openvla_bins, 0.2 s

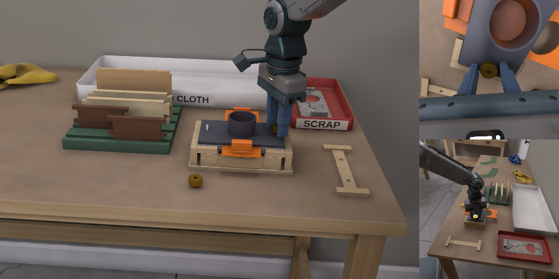R 138 -27 952, -2 88 48, -38 -45 81, 34. Camera 496, 2 -88 -47

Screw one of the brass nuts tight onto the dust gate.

128 128 128 129 48 84 79
